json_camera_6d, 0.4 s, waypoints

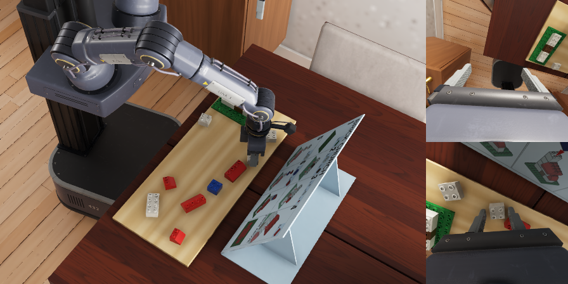R 117 37 1658, -3 59 81, -6 80 -59, 48. L 160 -420 1734, -3 59 81, -36 74 -56, 110. Base. Camera 1391, 3 -59 -81
{"right": {"position": [0.117, 0.037, 1.658], "rotation": [0.998, 0.070, -0.010, -0.062, 0.804, -0.591], "gripper": 0.048}, "left": {"position": [0.160, -0.420, 1.734], "rotation": [0.931, 0.309, -0.193, -0.364, 0.745, -0.559], "gripper": 0.110}, "base": [0.000, 0.000, 0.000]}

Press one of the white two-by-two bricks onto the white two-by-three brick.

{"right": {"position": [0.116, 0.043, 1.665], "rotation": [0.998, 0.066, -0.015, -0.062, 0.802, -0.594], "gripper": 0.042}, "left": {"position": [0.160, -0.420, 1.734], "rotation": [0.931, 0.309, -0.194, -0.364, 0.745, -0.559], "gripper": 0.110}, "base": [0.000, 0.000, 0.000]}
